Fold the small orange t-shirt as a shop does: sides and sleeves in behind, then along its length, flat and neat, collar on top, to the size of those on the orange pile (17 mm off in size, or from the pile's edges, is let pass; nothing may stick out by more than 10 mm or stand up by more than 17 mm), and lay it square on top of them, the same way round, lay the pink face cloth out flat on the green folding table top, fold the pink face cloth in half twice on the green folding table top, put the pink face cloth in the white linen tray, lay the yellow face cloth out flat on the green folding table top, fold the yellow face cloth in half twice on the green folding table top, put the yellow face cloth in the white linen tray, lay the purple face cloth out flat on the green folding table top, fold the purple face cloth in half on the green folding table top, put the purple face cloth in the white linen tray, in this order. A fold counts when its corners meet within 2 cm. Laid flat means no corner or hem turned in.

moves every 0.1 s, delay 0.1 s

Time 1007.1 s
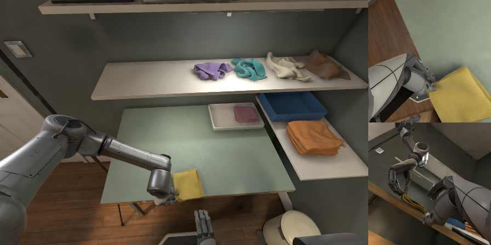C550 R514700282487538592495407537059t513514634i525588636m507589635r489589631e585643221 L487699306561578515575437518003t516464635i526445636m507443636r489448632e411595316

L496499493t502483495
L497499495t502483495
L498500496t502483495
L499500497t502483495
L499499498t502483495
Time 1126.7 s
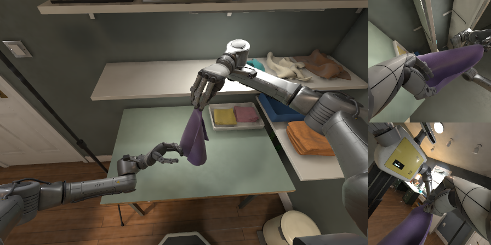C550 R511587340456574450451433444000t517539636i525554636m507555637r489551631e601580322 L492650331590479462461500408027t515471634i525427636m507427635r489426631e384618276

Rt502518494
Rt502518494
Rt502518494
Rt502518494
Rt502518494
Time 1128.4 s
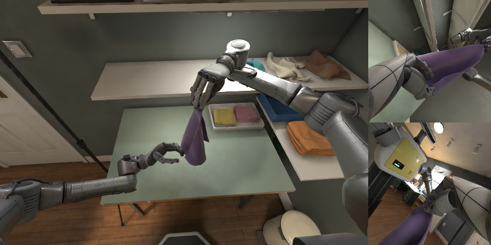C550 R512587340456574450451433444000t517539636i525554636m507555637r489551631e601580322 L492650331590479462461500408027t515471634i525427636m507427635r489426631e384618276

Rt502518494 L508496496
Rt502518494 L510496495
Rt502518494 L511496495
Rt502518494 L510496495
Rt502518494 L510495496
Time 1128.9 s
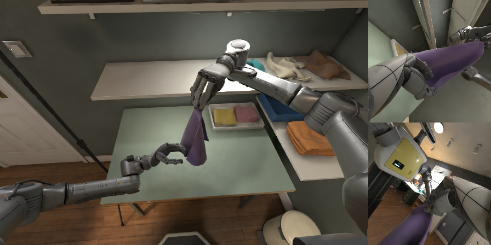C550 R512587340456574450451433444000t517539636i525554636m507555637r489551631e601580322 L497649329590479462461500408027t515471634i525427636m507427635r489426631e385619276

Rt502518494 L510496496
Rt502518494 L510496495
Rt502518494 L509496495
Rt502518494 L507497497
Rt502518494 L504498498
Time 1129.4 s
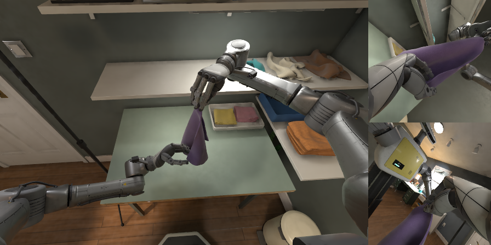C550 R511587340456574450451433444000t517539636i525554636m507555637r489551631e601580322 L502647327590479462461500408027t515471634i525427636m507427635r489426631e387621275

Rt502518494 L502498498
Rt502518494
Rt502518494
Rt502518494
Rt502518494
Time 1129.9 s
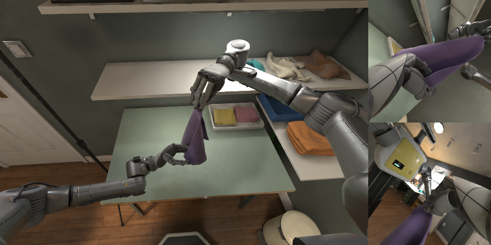C550 R511587340456574450451433444000t517539636i525554636m507555637r489551631e601580322 L504646327590479462461500408027t515471634i525427636m507427635r489426631e388621275

Rt502518494
Rt502518494 L499499499
Rt502518494
Rt502518494
Rt502518494
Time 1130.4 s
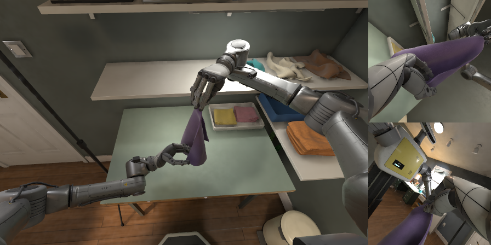C550 R511587340456574450451433444000t517539636i525554636m507555637r489551631e601580322 L503646327590479462461500408027t515471634i525427636m507427635r489426631e387621275

Rt502518494
Rt502518494
Rt502518494
Rt502518494
Rt502518494
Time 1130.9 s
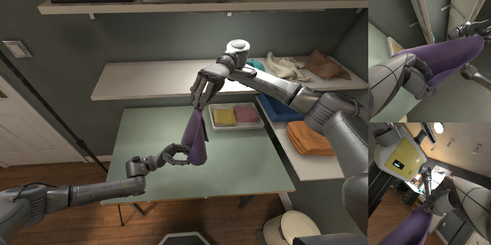C550 R511587340456574450451433444000t517539636i525554636m507555637r489551631e601580322 L503646327590479462461500408027t515471634i525427636m507427635r489426631e387621275

Rt502518494
Rt502518494
Rt502518494
Rt502518494
Rt502518494
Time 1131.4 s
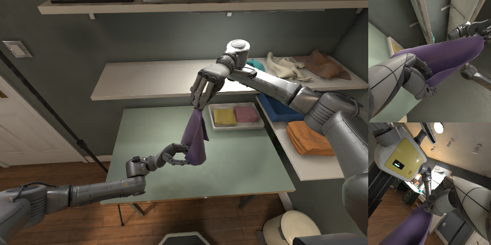C550 R511587340456574450451433444000t517539636i525554636m507555637r489551631e601580322 L503646327590479462461500408027t515471634i525427636m507427635r489426631e387621275

Rt502518494
Rt502518494 Lt500499500i500503500m500503500r500502500
Rt502518494 L501499498t501496500i500506500m500505500r500504500
Rt502518494 L502499498m500505500r500504500
Rt502518494 L502499498t501496500i500506500m500505500r500504500
Rt502518494 L502499498t500497501i500506500m500505500r500504500
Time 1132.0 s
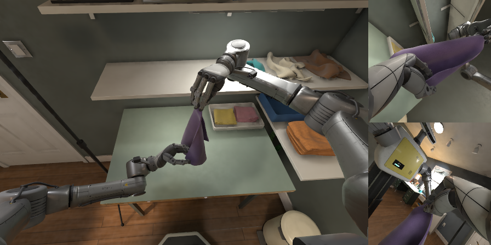C550 R511587340456574450451433444000t517539636i525554636m507555637r489551631e601580322 L504646327590479462461500408019t516468634i525432636m507431635r489430631e388621275

Rt502518494 L502499498t500497501i500506500m500506500r500504500
Rt502518494 L502499498t501496500i500506500m500506500r500504500
Rt502518494 Lt501494500i500506500m500506500r500504500
Rt502518494 Lt501494500i500506500m500506500r500504500
Rt502518494 Lt501495500i500507499m500506500r500504500
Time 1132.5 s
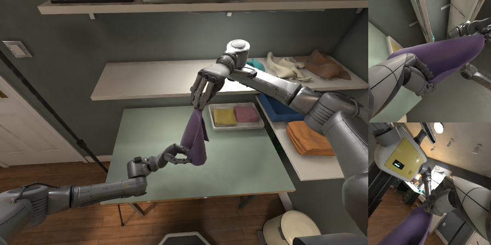C550 R511587340456574450451433444000t517539636i525554636m507555637r489551631e601580322 L505646326590479462461500408003t517461635i525442636m507441636r489437631e388622274

Rt502518494 Lt501493499i499507498m500506499r500504500
Rt502518494 Lt501495499i499504499m500503499r500505500
Rt502518494 Lt501490497i498506498m499504498r500507500
Rt502518494 Lt502485495i498509497m499505497r500507500
Rt502518494 Lt502483495i498510497m499506497
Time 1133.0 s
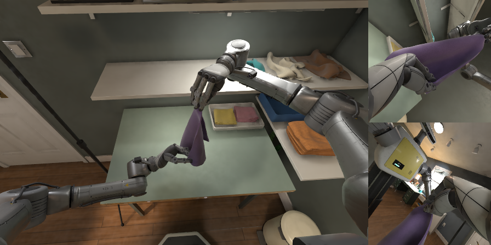C550 R511587340456574450451433444000t517539636i525554636m507555637r489551631e601580322 L505646326590479462461500408001t516462636i525445636m507443637r489444631e388622274

Rt502518494 Lt502483495
Rt502518494 Lt502483495
Rt502518494 Lt502483495
Rt502518494 Lt502483495
Rt502518494 Lt502483495
Rt502518494 Lt502483495
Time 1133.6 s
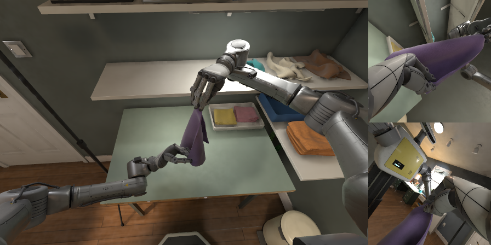C550 R511587340456574450451433444000t517539636i525554636m507555637r489551631e601580322 L505646326590479462461500408000t516462636i526446636m506444636r489448631e388622274

Rt502518494 Lt502483495
Rt502518494 Lt502483495
Rt502518494 Lt502483495
R501500499500502500500t502518494 L498498499501500502500t502483495
R502501500500504501500t502518494 L494497500503499503500t502483495
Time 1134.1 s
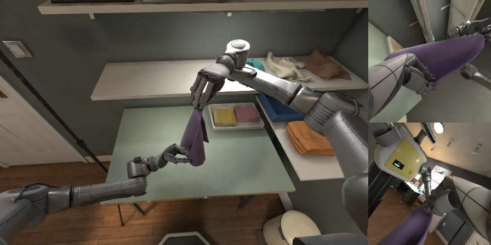C550 R511587340456574450451433444000t517539636i525554636m507555637r489551631e601580322 L505646326590479462461500408000t516461636i526446636m506444636r489448631e388622274

R504501501501507501500t502518494 L491497502505497505500t502483495
R505502501501510501500t502518494 L488497503506496507500t502483495
R505502501500511501500t502518494 L486496502507495508500t502483495
R505503502500512501500t502518494 L486495502508495508500t502483495
R505503502500512501500t502518494 L487495503507495508500t502483495
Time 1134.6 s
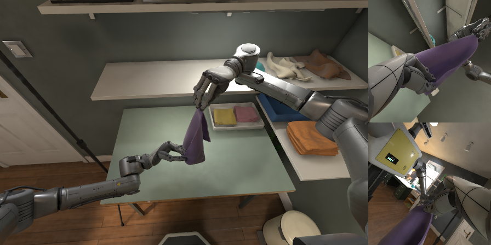C550 R513589342447574458443433453000t517539636i525554636m507555637r489551631e607582317 L499645328594494466467505406000t516461636i526446636m506443637r489448631e382619271

R505504502500512501500t502518494 L487496504507496507500t502483495
R504504502500512501500t502518494 L487495504507496507500t502483495m500507497
R504504502500511501500t502518494 L488494503507495508500t502483495
R504504502500511501500t502518494 L488495502507495508500t502482495
R504504501500512501500t502518494 L488494502507496507500t502482495
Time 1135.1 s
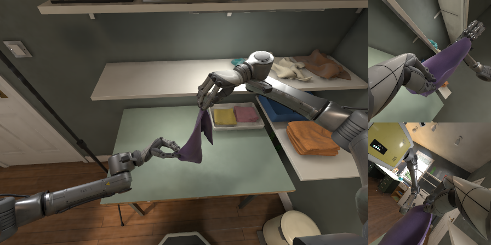C550 R515591345438573471435432467000t517539636i525554636m507555637r489551631e616584309 L492644331596513475474514405000t516461636i526446636m507444637r489448631e376617264

R504505501501512501500t502518494 L487494503507496507500t502482495i497509497
R503505501501512501500t502518494e510510484 L488494504507495508500t502482494
R503505501500512501500t502518494 L489494503507495508500t502482494
R503506501500512501500t502518494 L489494503508495508500t502482494
R503506501500511501500t502518494 L489494503508495508500t502482494
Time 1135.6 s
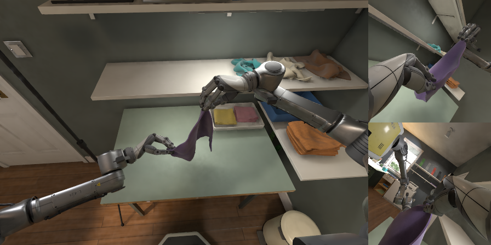C550 R517594347432572486430431482000t517539636i525554636m507555637r489551631e623588300 L485642334594530486479523405000t517461636i526445636m507444637r489448631e372616258

R502505501500511501500t502518494 L489493503507495507500t502482494
R502505501501512501500t502518494 L489493504507495507500t502482494
R502506501501512501500t502518494 L490493503507495507500t502482494
R502506501500511501500t502518494 L490493503507496508500t502482494
R502506501500511501500t502518494 L490493503507496508500t502482494
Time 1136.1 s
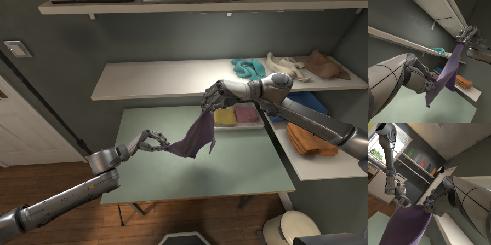C550 R518598349430571501429430498000t517540636i525554636m507555637r489551631e629591292 L479639337590544500484533407000t517460636i526445636m507444637r489448631e371617251

R501507501500512500500t502518494 L490493504507495508500t502482494
R500507501500512500500t502518494 L491493504508495508500t502482494
R501507500501512501500t502518494 L491493503507495508500t502482494
R501507500501512501500t502518494 L491493503507495507500t502482494
R500507501501512501500t502518494 L491493503507495507500t502482494
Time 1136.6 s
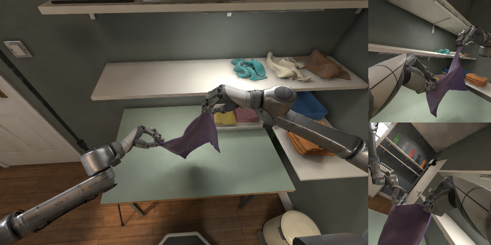C550 R519602351431570517431429513000t517540636i525554636m507555637r489551631e632594284 L473636341581557515486543411000t517460636i526445636m507443637r489448631e370618246

R499507501500511501500t502518494 L492493504507496508500t502482494
R499507501500511501500t502518494 L492492504508496508500t502482494
R499507501501512501500t502518494 L492493504508495508500t502482494
R499508500501512501500t502518494 L492493503507495508500t502483494
R499507500500512501500t502518494 L493492503507495508500t502483494
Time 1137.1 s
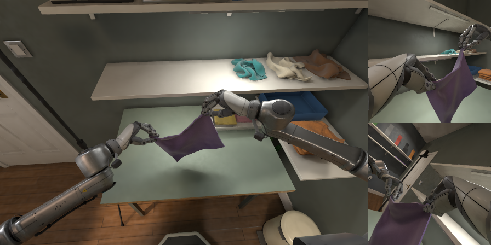C550 R519606353435569531436428527000t517540636i525554636m507555637r489551631e634596278 L468633344571565528486552416000t517460636i526445636m507443637r489448631e372620243

R499507500500512501500t502518494 L493492504507495508500t502482494
R498508501500511500500t502517494 L493492504507495507500t502482495
R498508501500511500500t502517494 L493492504507496507500t502482495
R498508501501512501500t502517495 L493492504507496508500t502482494
R497508500501513501500t502518495e498498507 L493491503508495509500t502483494
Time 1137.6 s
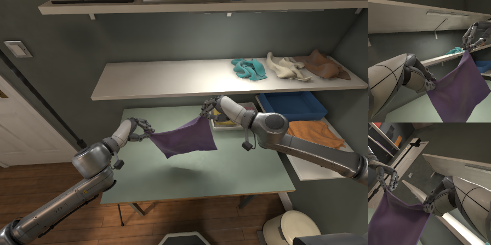C550 R518611355443568546446427541000t517539636i525553636m507555637r489551631e635596277 L463629347556570544485561422000t517460636i526445636m507443637r489448631e374622241

R497508499500513500500t502518495e497495512 L494491503509495509500t502483494
R496507499500513500500t502518494e494501511 L494491503509495509500t502483494
R495508500500514501500t502517494e489509510 L494490503509494510500t502483494
R495508500500514501500t502517494e486515508 L494490503508494510500t502483494
R496509500500513500500t502517494 L494491503508495509500t502483494
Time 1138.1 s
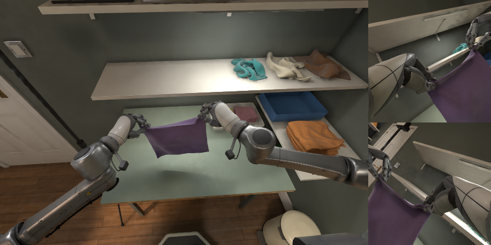C550 R517616356455567559459426554000t517540636i525554636m507555637r489551631e632597281 L459624350538570561480570431000t517460635i526445636m507444637r489448631e377626240

R496509501500511500500t502517494 L495493504507496507500t502482495
R496509502501509500500t502518495 L497495506505496505500t502482495
R497510505501507500500t502518495 L498498509504497504500t502482495
R498512508501504500500t502518495 L498502513503498502500t502483494m499508496
R499514515501503500500t502517494e490508504 L498507518502498501500t502483494e509505510
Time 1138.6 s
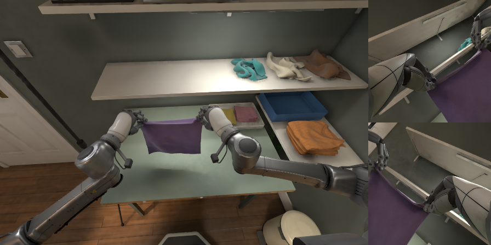C550 R516622359466567566469425559000t517540636i525554636m507556637r489551631e624607283 L457621355526567570477574437000t517460636i526445636m507443637r489448631e381628241

R499514521502502500500t502517494e489507507 L498511522502498500500t502483494
R499514525502502500500t502517494e488507507 L499515524t502483494
R499513525501501501500t502517494e488507507 L499516523501499499500t502483494
R499510521t502517494 L498513519t502483494
R500508515t502517494 L498511514501499499500t502483494
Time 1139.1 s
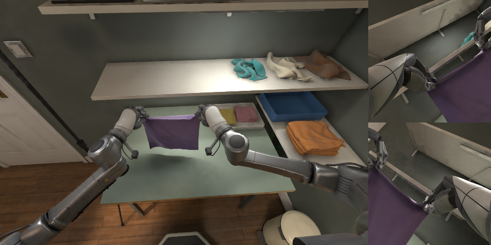C550 R515629370467565569472424558000t517540636i525554636m507555637r489551631e618612285 L456628366524565572479576438000t517460635i526445636m507444637r489448631e389633246

R500503509501500500500t502518495 L499506508t502482495
R500500502t502518495 Lt502482495
R500499499t502518495 L500499499t502482495
Rt502517494 Lt502483494
Rt502517494 Lt502483494
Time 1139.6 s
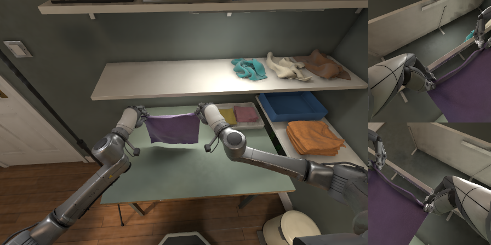C550 R515631375467564569472423558000t517540636i525554636m507556637r489551631e616613286 L455631371524564573480576439000t517460636i527445636m507443637r489448631e393635247

Rt502517494 Lt502483494
Rt502517494 Lt502483494
Rt502517494 Lt502483494
Rt502517494 Lt502483494
Rt502518495 Lt502483494
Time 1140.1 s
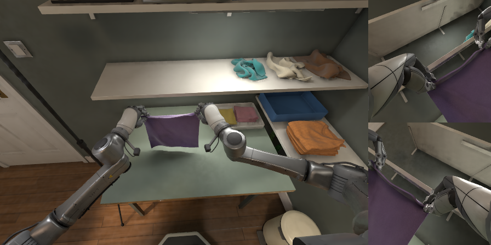C550 R515631375467564569472423558000t517540636i525553635m507555637r489551631e616613286 L456631371524564573480576439000t517460635i526445636m507444637r489448631e393635247

Rt502518495 Lt502482495
Rt502518495 Lt502482495
Rt502517494 Lt502482495
Rt502517494 Lt502483494
Rt502517494 Lt502483494
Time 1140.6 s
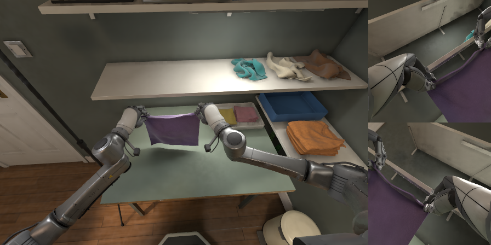C550 R515631375467564569472423558000t517540636i525554636m507556637r489551631e616613286 L456631371524565572480576439000t517460636i527445636m507443637r489448631e393635247

Rt502517494 Lt502483494
Rt502517494 Lt502483494
Rt502517494 Lt502483494
Rt502518495 Lt502483494
Rt502518495 Lt502483494
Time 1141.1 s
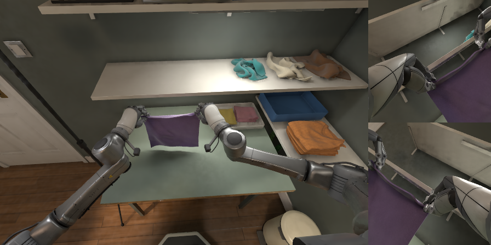C550 R515631375467564569472423558000t517539636i525553635m507555637r489551631e616613286 L456631371524564572480576439000t517460635i526445636m507444637r489448631e393635247

Rt502518495 Lt502482495
Rt502517494 Lt502482495
Rt502517494 Lt502482495
Rt502517494 Lt502483494
Rt502517494 Lt502483494
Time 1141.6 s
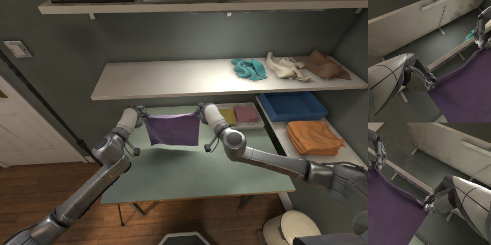C550 R515631375467564569472423558000t517540636i525554636m507555637r489551631e616613286 L456631371524565572480576439000t517460636i527445636m507443637r489448631e393635247

Rt502517494 Lt502483494
Rt502517494 Lt502483494
Rt502518495 Lt502483494
Rt502518495 Lt502483494
R500500501t502518495 L500500501t502483494
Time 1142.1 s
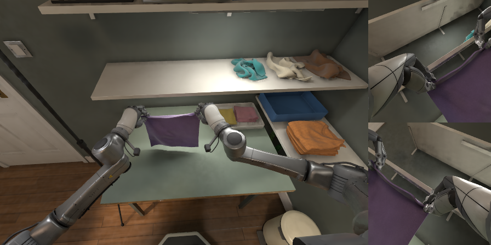C550 R515631375467564569472423558000t517539636i525553635m507555637r489551631e616613286 L456631371524564572480576439000t517460635i526445636m507444637r489448631e393635247

R500503508t502517494 L499503508t502482495
R500506514t502517494 L498506514t502482495
R500511515t502517494e492503506 L498511515t502482495
R500514510t502517494e492504503 L498513510t502483494
R500515498t502517494e495507496 L500515498t502483494
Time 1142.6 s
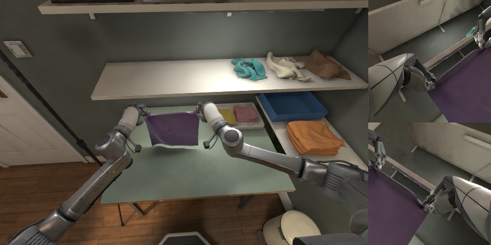C550 R515636381467564569472423558000t517540636i525554636m507555637r489551631e614614287 L455636377524565572480576439000t517460636i527445636m507443637r489448631e396636250

R501516486t502517495e498509490 L501516486t502483494
R501516479t502518495e500509487 L501515479t502483494
R501514477t502518495e501508486 L501514478t502483494
R501514478t502517494e502507486 L501514478t502483494
R501513479t502517494e502507486 L501514479t502483494
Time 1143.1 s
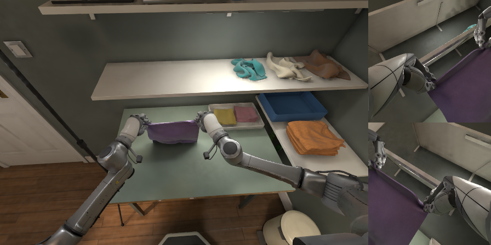C550 R515645373467564569472423558000t517540636i525554636m507556637r489551631e613618282 L455645369524564573480576439000t517460635i526445636m507444637r489448631e404641240

R501512479t502517494e503506486 L501513479t502482495
R501513478t502517494e503505487 L501513478t502482495
R502514478t502517494 L501514479t502482495
R501514480t502517495 L501514480t502483494
R501516481t502518495 L501515480t502483494
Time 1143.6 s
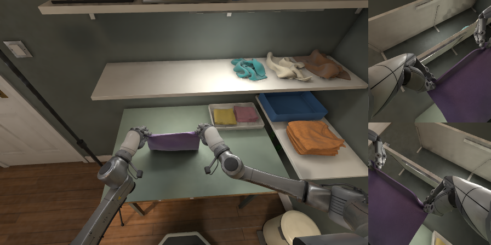C550 R516652362467564569472423558000t517539636i525553635m507555637r489551631e615621274 L456652358524564573480576439000t517460636i527445636m507443637r489448631e412645226

R501517481t502518495 L501517481t502483494
R501517481t502517494 L501517482t502483494
R501516481t502517494 L501517481t502483494
R501517482t502517494 L501517481t502483494
R501517482t502517494 L501517482t502483495
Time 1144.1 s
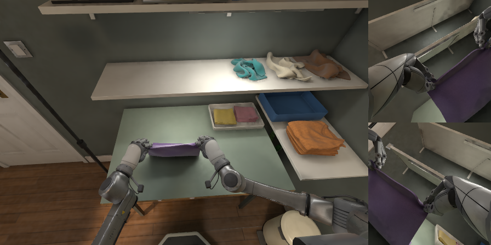C550 R516662352467564569472423558000t517540636i525554636m507555637r489551631e615624267 L457662348524564573480576439000t517460635i526445636m507444637r489448631e424646214

R501517481t502517494e500502494 L501517482t502482495
R501517482t502517495 L500517482t502482495
R501517482t502518495 L501517482t502483494
R500517481t502518495 L500517482t502483494
R500517482t502517494 L501517482t502483494
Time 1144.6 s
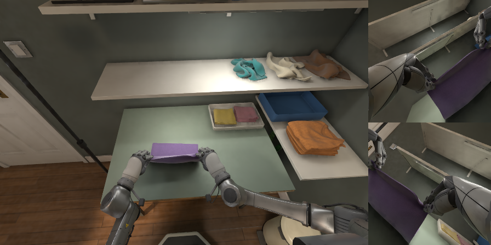C550 R517672342467564569472423558000t517540636i525554636m507555637r489551631e615626262 L457671339524564573480576439000t517460636i526445636m507443637r489448631e435645204

R501518482t502517494 L501518482t502483494
R501518482t502517494 L500519482t502483494
R500518483t502517494 L500519482t502483494
R500518483t502517494 L500518483t502483495
R501518482t502517495 L501518482t502482495
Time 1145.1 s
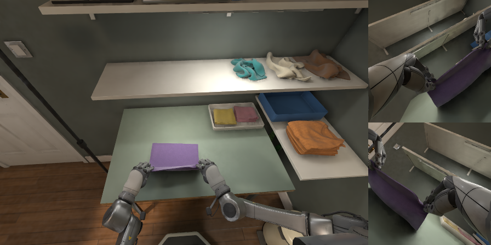C550 R517682333467564569472423558000t517540636i525553636m507555637r489551631e613629258 L458682329524564573480577439000t517460635i526445636m507444637r489448631e443643198

R501517481t502518495 L501517482t502482495
R501516481t502518495 L500516482t502483494e504497492
R501515481t502517494 L500516481t502483494e501496491
R500514480t502517494 L501515480t502483494e499496490
R500513479t502517494 L501513479t502483494e499496489
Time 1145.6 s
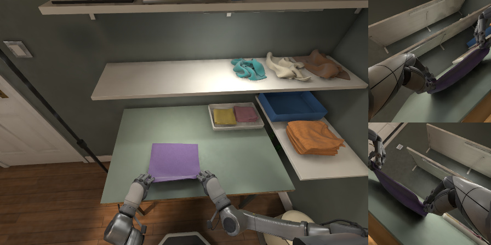C550 R518691323467564569472423558000t517540636i525554636m507555637r489551631e611631254 L458691319524564573480577439000t517460636i526445636m507444637r489448631e447641194

R501512479t502517494 L501512479t502483494e501495489
R501509481t502517494 L501510480t502483494
R501508483t502517495 L500508482t502483495
R500506486t502518495 L500506486t502482495
R500503490t502518495 L500503491t502482495
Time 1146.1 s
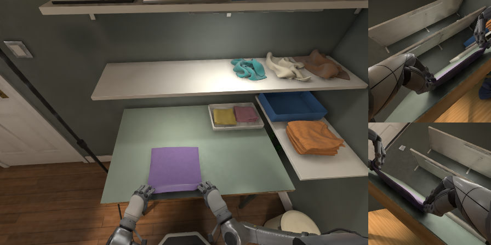C550 R519697313467564569472423558000t517540636i525553635m507555637r489551631e610633249 L459697309524564573480576439000t517460636i526445636m507444637r489448631e448639189

R500501495t502517494 Lt502483494
Rt502517494 Lt502483494
Rt502517494 Lt502483494
Rt502517494 L500500499t502483494
Rt502517494 Lt502483494
Rt502518495 Lt502483494
R499499500t502518495 Lt502482495
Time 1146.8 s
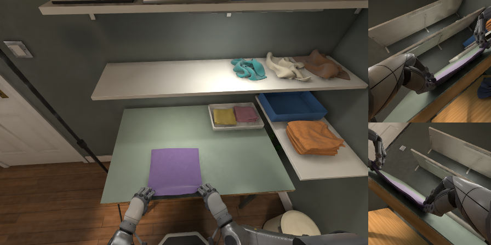C550 R519698312467564569472423558000t517539636i525553635m507555637r489551631e609633248 L459698308524565572480576439000t517460635i526445636m507444637r489448631e449638187

Rt502518495 Lt502482495
Rt502517494 Lt502482494
Rt502517494 Lt502483494
Rt502517494 Lt502483494
Rt502517494 Lt502483494
R499499500t501513496i499495498m499496497r500504501 L499499500t501487496i497506498m500504497r500497501
R498499501t500501498i501509502m499506499r500509500 L500499502t500499498i500492501m500494498r500488501
R498498501t498491499i501517501m499515499r500519501 L500498502t498509499i499484500m500485499r500482501e494501500
R500497500t498487499i500518500m500514499r500516500 L499497499t498512499i500482500m499484499r500482500e492500497
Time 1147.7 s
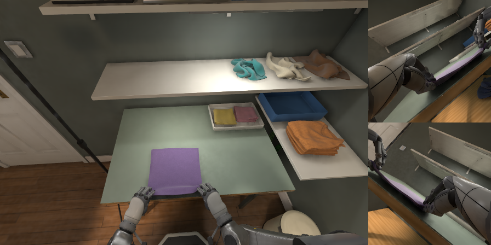C550 R518698312467564569472423558001t517540635i526556636m507557636r489555632e609633248 L459698308524565572480576439001t517460635i525444636m507442636r489444632e449638188

R501496497i499516499m500512499r500509499 L498496495t498512500i499486499r500488499e494498495
R502497493i499506499r500506499 L498497492t499506500i500493499
R504499489t500499500 L497499490t500502500i500499499
R505500488 L495499488
R506499487i500499500 L495499486
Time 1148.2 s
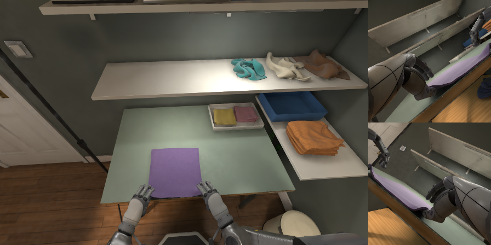C550 R519697311467564569472424558031t515527634i525575636m506574635r489572631e611632246 L459697306524565572480576439030t515473634i525426636m506426635r489426631e446637185

R506498486 L495499485
R505496486 L495497486
R505493488 L495493488
R504489491 L496489491
R502486494 L497486494
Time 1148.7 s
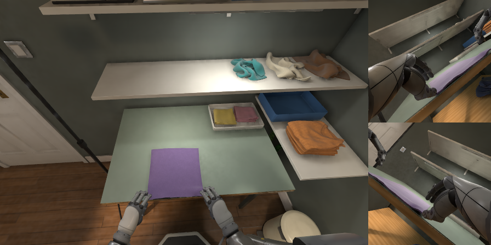C550 R523695303467564569472423558030t515528634i525574636m506574635r489574631e614630242 L456695299524565572480576439030t515473634i525427635m506426635r489425631e445634179

R500489497 L499489497
R500495499
L499499499
hold
hold
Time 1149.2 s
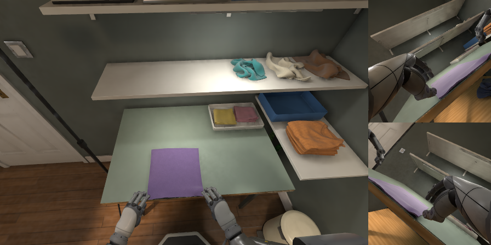C550 R524691301467564569472424558030t515528634i525574636m506574635r489574631e617628241 L456691297524565572480576439030t515473634i525427635m506426635r489425631e444632176

hold
L500500500
hold
L500501501
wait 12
R498497505497502499500r500501500 L500496505497499501500i500499500
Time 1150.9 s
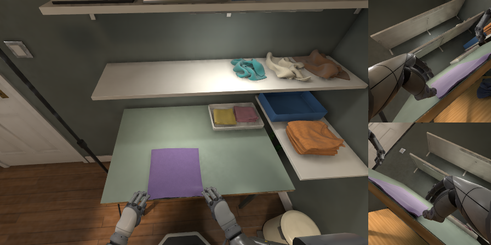C550 R524691301467564569472423558030t515528634i525574636m506574635r489574631e617628241 L456691297524565572480576439030t515473634i525427635m506426635r489425631e444632176

R496493511494504498500t500499500i500501500 L501493511494497502500
R495490517491505496500 L501490517491495502500
R494488521489506495500 L501489521488494503500
R494488523488506496500 L501488523487493503500
R494489524488506496500e491507497 L501489525488493503500
